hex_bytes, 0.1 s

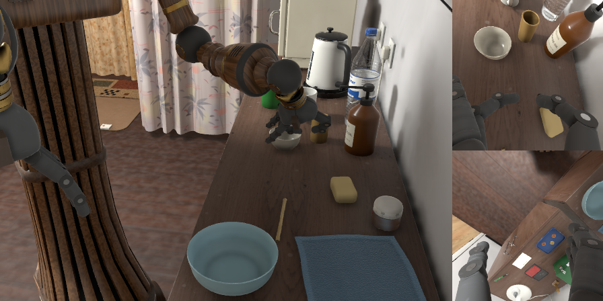R -256 332 435, 0 100 0, 82 0 57, 126, tips 0 -75 145, 23 74 147, 0 74 147, -23 74 147. L 207 518 1029, 35 81 47, 92 -23 -31, 24, tips 0 22 129, 23 -103 129, 0 -20 131, -23 -101 131. Camera 1446, 0 49 87, 100 0 0

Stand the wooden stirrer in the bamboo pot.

8008008008008008000008008008008008008008008008008008008006F07D97CF86073C7FAD08800800800800800800800800800800800800
